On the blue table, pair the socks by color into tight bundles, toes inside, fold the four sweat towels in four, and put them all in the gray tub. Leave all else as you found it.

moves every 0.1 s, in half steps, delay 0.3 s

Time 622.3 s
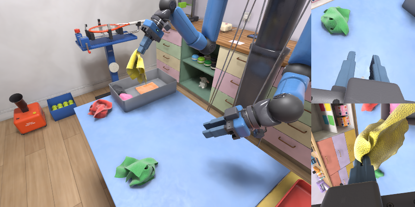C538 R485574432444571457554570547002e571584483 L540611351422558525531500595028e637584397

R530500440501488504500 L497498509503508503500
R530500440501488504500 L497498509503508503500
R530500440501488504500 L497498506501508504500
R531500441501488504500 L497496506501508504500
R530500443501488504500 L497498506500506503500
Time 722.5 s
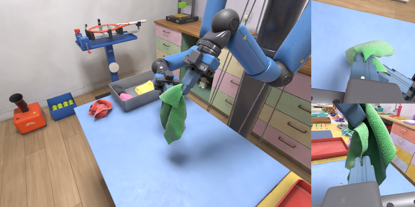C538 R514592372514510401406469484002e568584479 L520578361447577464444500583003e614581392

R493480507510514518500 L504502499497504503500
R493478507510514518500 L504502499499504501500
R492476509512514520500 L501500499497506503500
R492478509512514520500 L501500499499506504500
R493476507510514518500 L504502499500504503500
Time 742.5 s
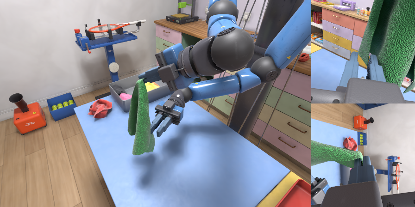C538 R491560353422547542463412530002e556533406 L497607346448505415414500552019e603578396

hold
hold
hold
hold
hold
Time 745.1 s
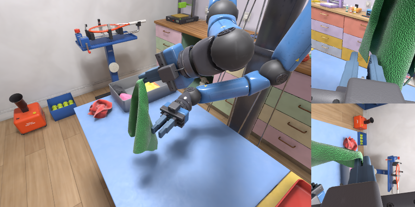C538 R491559353422547542463412530002e556533406 L499607345436506423423500564019e613581395

L500500500500502500500
L500500500
hold
hold
hold
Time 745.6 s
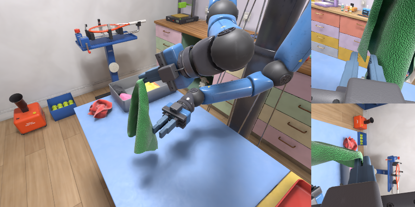C538 R491559353422547542463412530002e556533406 L499607345434506425425500566019e615582394

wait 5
L500500500500504500500
L501500499500508500500
L501498496500512500500
L500498494501514499500
L501500496501514499500
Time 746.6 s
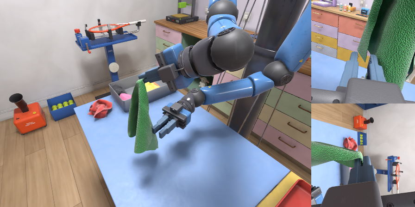C538 R491560353422547542463412530002e556533406 L500607345432506427427500568019e616582394

L501498496500516500500
L500498497500516500500
L500500497501514499500
L500500497500514497500
L500498497501514499500
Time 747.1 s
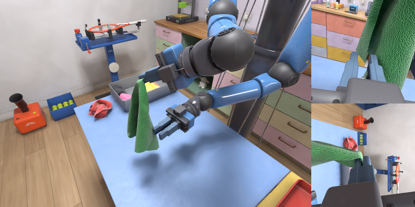C538 R491559353422547542463412530002e556533406 L500607344422507438438500578019e622583393

L503498497501512499500
L501500499500510500500
L501500499500506500500
hold
hold
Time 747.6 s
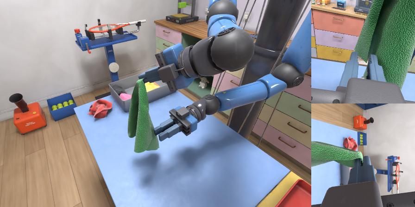C538 R491559353422547542463412530002e556533406 L500607343415508448447500585019e625583393

hold
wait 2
L496498501
L492498500
L490498499500502500500
L490498499
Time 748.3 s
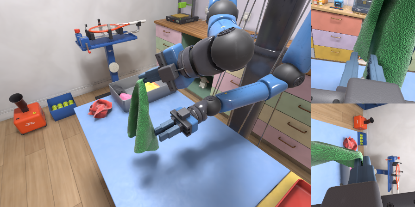C538 R491559353422547542463412530002e556533406 L499607343415509448448500586019e625583393

L491500497500498500500
L493500496
L491500495500496500500
L491500495500494500500
L491500497500494500500
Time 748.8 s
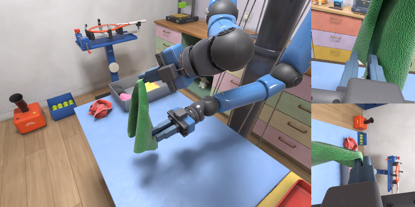C538 R491560353422547542463412530002e556533406 L497607342415509448448500585019e622583392

L493500496500496500500
hold
hold
hold
hold
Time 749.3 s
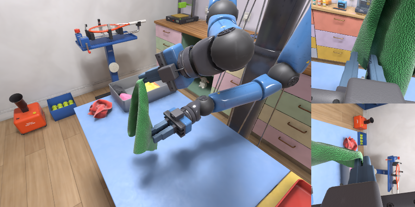C538 R491560353422547542463412530002e556533406 L495607341417508445445500583019e619582392

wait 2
L500500500500496500500
L499500499499494501500
L497500497499492501500
L499500499499490501500
L499498499499490501500
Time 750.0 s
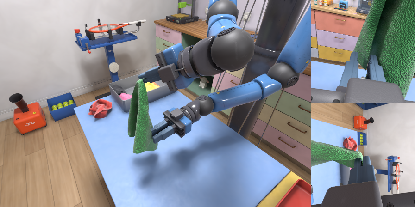C538 R491559353422547542463412530002e556533406 L495607340419508442442500581019e618582392

L499500496500488500500
L497500494500488500500
L499500496499488501500
L499500496499488501500
L497500497499490501500
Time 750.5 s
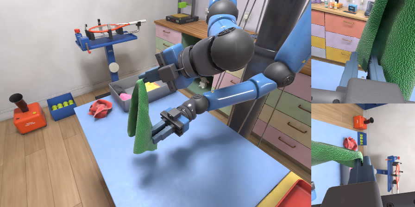C538 R491559353422547542463412530002e556533406 L494607339425507434434500575019e614581392

L499500499500490500500
L499500499500490500500
L499500496499492501500
L500500497499492501500
hold
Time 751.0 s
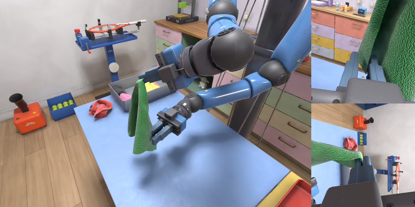C538 R491559353422547542463412530002e556533406 L493607339432506427427500568019e609580392

hold
L500500500
hold
hold
L500500500500500500481
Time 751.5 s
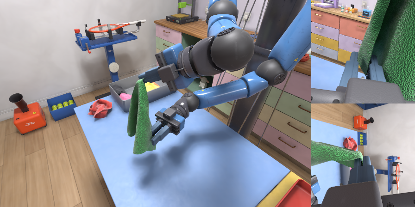C538 R491559353422547542463412530002e556533406 L493608338434505425425500566019e607579392

hold
hold
hold
L501498501
hold
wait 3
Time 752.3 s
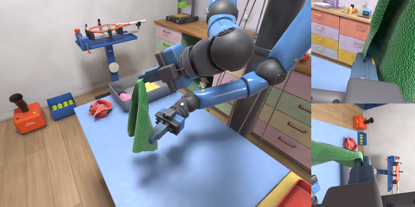C538 R491559353422547542463412530002e556533406 L493607338434505425425500566002e607580392

hold
hold
hold
hold
hold
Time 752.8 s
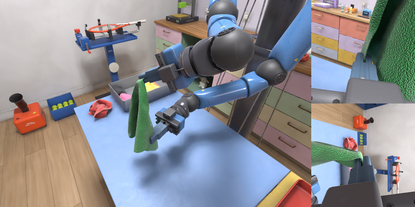C538 R491559353422547542463412530002e556533406 L493608338434505425425500566002e607580392

hold
hold
hold
hold
hold
hold
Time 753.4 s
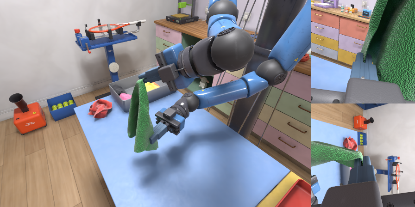C538 R491559353422547542463412530002e556533406 L493608338434505425425500566002e607580392

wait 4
R499500507499494501500 L503498503499502496500
R500500517499488501500 L506496508497504492500
R502500524500484500500 L507494513497506489500
R502498527500482500500 L506492514496508487500
R499500530501482501500 L507492515494508486500
R499502530501480501500 L509492517494510486500
R499502530499478501500 L509494517495510485500
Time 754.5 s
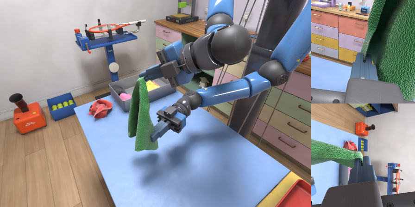C538 R491560358417547530459412525002e558548414 L495606341431509428428509569002e611581393

R501500531499478501500 L509492517494510483500
R501500534500478500500 L510492518494510483500
R499500533500478500500 L512490517494510483500
R501500531501480501500 L510492515494510483500
R502500530501480501500 L509492514494510483500
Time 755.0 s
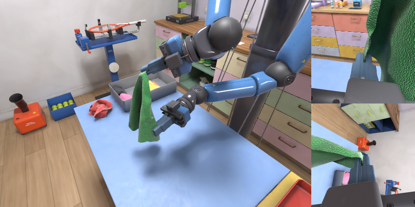C538 R491560367413547512455412515002e561563429 L497604345427517434438523575002e618582394

R501502528500480500500 L513492512491510483500
R499504527501482499500 L513490512490510485500
R499504527503482500500 L512490514490510485500
R501504528503482500500 L512490514490510482500
R501504528501482499500 L512488514490510482500
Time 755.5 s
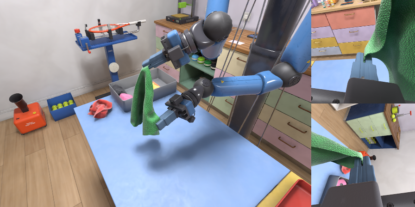C538 R491561375412547495453412506002e563572442 L501602349424524440450538578002e624583394

R499504530501482499500 L514488514488510483500
R501504528501482499500 L514490514488510483500
R501506528501482499500 L514488514490510482500
R501506528501482499500 L514488514490510482500
R501506528503482500500 L514488514488510483500
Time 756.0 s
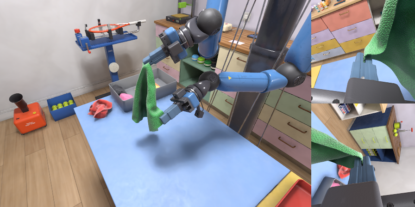C538 R491562382414548482452413497002e564578455 L504599353423530444464551578002e629584395

R502506527503484500500 L516486512488510483500
R502506527501484499500 L516486512490510482500
R503508525501484499500 L516486512490510482500
R503508525501486499500 L517486511488510483500
R505508527501488499500 L519486512488510483500
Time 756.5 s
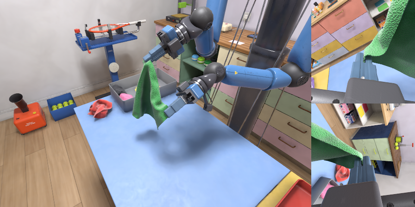C538 R491564390419549469452413487002e566582466 L508596357423538448481564575002e632584395

R505508527504488499500 L519484512488510483500
R506508525504488499500 L520482511487510485500
R506508525503488497500 L520482511486510483500
R506508525503490497500 L520482511486510483500
R508510524504490499500 L520482511488510483500
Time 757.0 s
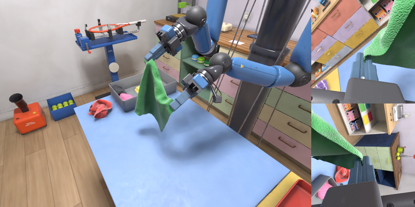C538 R493566398425552459453414479002e570583476 L514591360425545451501575567002e635584396

R508510524504490499500 L521482509488510483500
R508510524503490497500 L521480509487510485500
R509510522503490497500 L520480511488510486500
R510512524503492497500 L521480512488510486500
R510512524501492499500 L523482511487510485500
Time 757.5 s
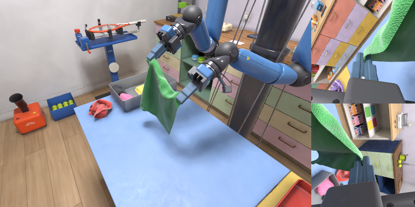C538 R495569404430555453453416472002e574584483 L520586363428550452519581556002e637584396

R512512522503492500500 L523482511488510483500
R515512522504492499500 L524478512490508485500
R515514522504494499500 L526476514488508486500
R515514522503494497500 L526478514488510486500
R516512521501494499500 L524480512490510485500
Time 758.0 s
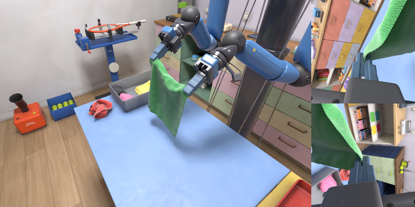C538 R498572410435557450454418466002e579584490 L526581366431555453534582546002e638584396

R513512518503496500500 L520484511490508487500
R509510514503496500500 L514486508493504490500
R504504507 L509492503497502494500
hold
hold
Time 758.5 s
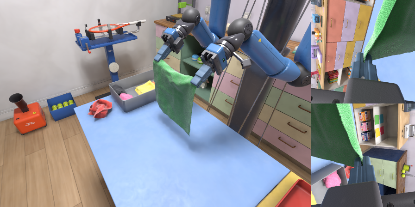C538 R501576416438558448455419462002e585583495 L532575370435559452548581535002e638584396

hold
hold
hold
hold
hold
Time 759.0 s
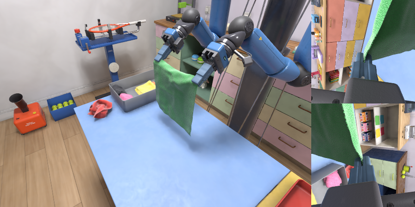C538 R501576416438558448455419462002e585583495 L532576370435559453548581535002e637584396

R509508505503500497500 L509508505
R519516512504500496500 L519516512501500496500
R526520516504500496500 L526520516503500494500
R529522519504500493500 L529524516504500496500
R527526518504500493500 L527528518506500494500
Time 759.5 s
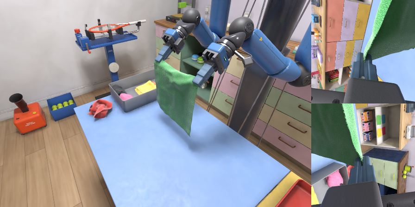C538 R504578417439561449454420461002e587583497 L535578371436561453549579535002e640584396

R524530518507500493500 L526530516505502491500
R522536515507500493500 L523536514505500491500
R519540512508498491500 L520542511505500491500
R514544511508498491500 L516544510507500490500
R509546508508500489500 L510544507508500489500
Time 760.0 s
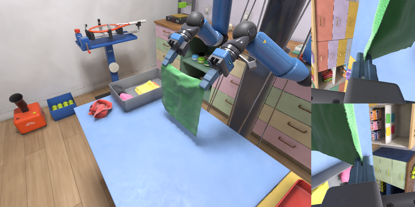C538 R511587422443567452448426457002e592581504 L542587376440567456554574539002e648583395

R500542500508500489500 L500542500508500489500
R490538493510500490500 L489540492508500489500
R477536486511500488500 L478538485510500487500
R469536481510500487500 L471536481510500487500
R466534478510500487500 L466532478510502487500
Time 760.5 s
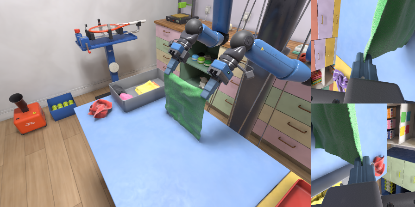C538 R511599422450576458442435451002e592581503 L542599376448576462561565545002e648583395

R467534477511500488500 L464532477510502487500
R467532477511500488500 L467530477508500489500
R467530479508500489500 L468528478507500490500
R469528481507500490500 L469530481507500490500
R470530479508500491500 L469530481507500490500
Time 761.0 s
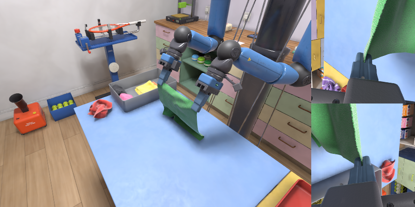C538 R502607417459584465436446446002e580584490 L533607370456584468568554549002e635584396

R468530478508500491500 L467530479507500490500
R466530478508500491500 L467530477507500490500
R466530478508500491500 L467530477507500490500
R467530477507500490500 L467528477507500490500
R468528478505500491500 L467526479505500491500
